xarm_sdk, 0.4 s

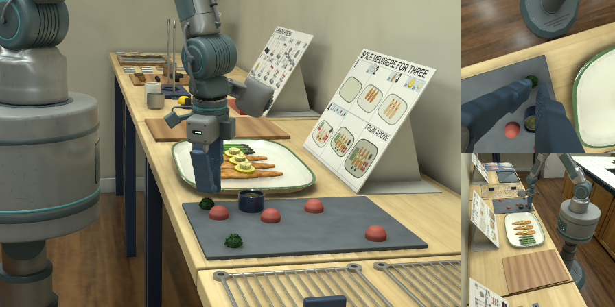R 346 -327 50, 6 8 -99, 61 79 10, 13. Base. Camera 10 -1530 430, 29 93 -25, 96 -29 3
arm.set_servo_cartesian([346.3, -326.6, 49.9, 174.2, -0.1, 142.5])
arm.set_gripper_position(120)
base.move(0.0, 0.0, 0.0)

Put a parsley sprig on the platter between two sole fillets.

arm.set_servo_cartesian([348.3, -325.5, 49.4, 174.2, -0.1, 142.5])
base.move(0.0, 0.1, 0.0)
